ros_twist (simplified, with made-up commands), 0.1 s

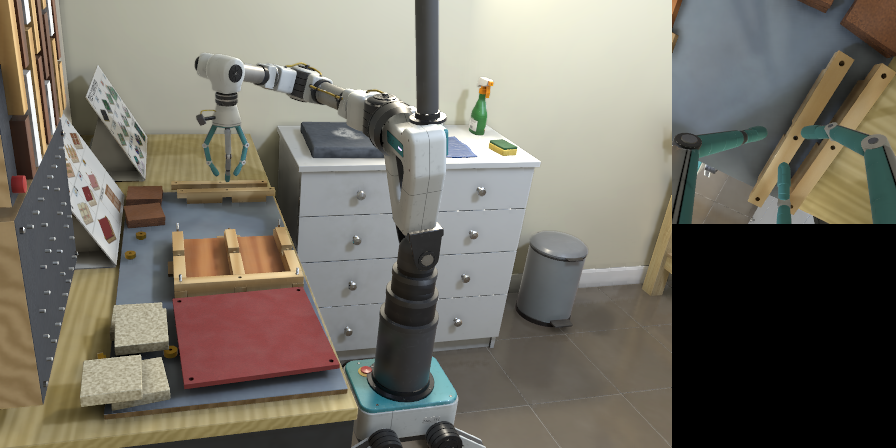R 471 -329 105, 0 1 -100, -2 -100 -1, 46, tips 0 -29 199, 25 15 199, -26 15 199. Base. Camera 632 1401 784, -25 -87 -43, -97 24 7

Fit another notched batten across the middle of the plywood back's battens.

twist: {linear: {x: -0.001, y: -0.026, z: -0.089}, angular: {x: 0.00, y: 0.00, z: 0.00}}
gripper: {position: 0.046}
thumb: {thumb_x: 0.000, thumb_y: 0.000, thumb_z: 0.000}
index: {index_x: 0.000, index_y: 0.000, index_z: 0.000}
middle: {middle_x: 0.000, middle_y: 0.000, middle_z: 0.000}
cmd_vel: {linear: {x: 0.000, y: 0.000}, angular: {z: 0.00}}
